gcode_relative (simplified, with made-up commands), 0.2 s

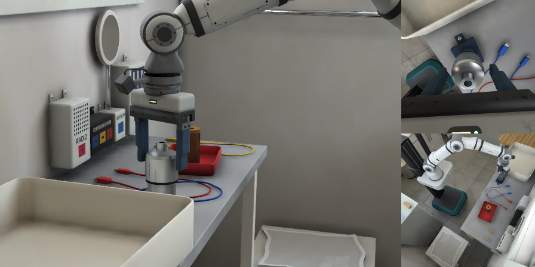R 704 213 116, 0 -1 -100, 88 -47 0, 79. Camera 464 1340 429, 15 -96 -23, -99 -15 2

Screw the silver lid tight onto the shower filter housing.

G91 G1 X0.3 Y0.0 Z38.2
